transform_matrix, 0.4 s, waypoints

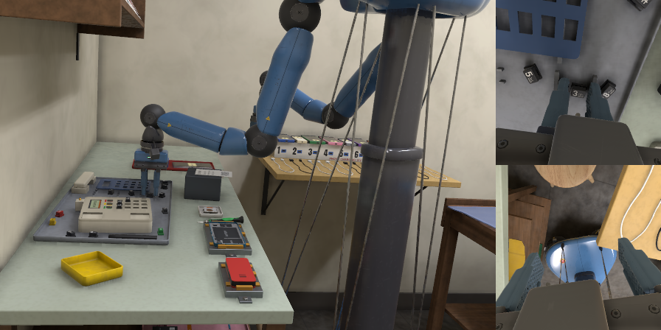R 567 -65 136, 0 0 -100, 0 -100 0, 94. L 335 515 24, 0 0 -100, -49 -87 0, 24. Base. Camera -1040 1138 441, 80 -57 -21, -56 -82 8
right matrix: 1.000 0.000 0.000 0.567 0.000 -1.000 0.000 -0.065 0.000 0.000 -1.000 0.136; gripper: 0.094
left matrix: 0.872 -0.490 0.001 0.335 -0.490 -0.872 -0.004 0.515 0.003 0.002 -1.000 0.024; gripper: 0.024
base: 0.000 0.000 0.000

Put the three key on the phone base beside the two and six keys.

left matrix: 0.872 -0.489 0.002 0.334 -0.489 -0.872 -0.003 0.515 0.003 0.001 -1.000 0.024; gripper: 0.013
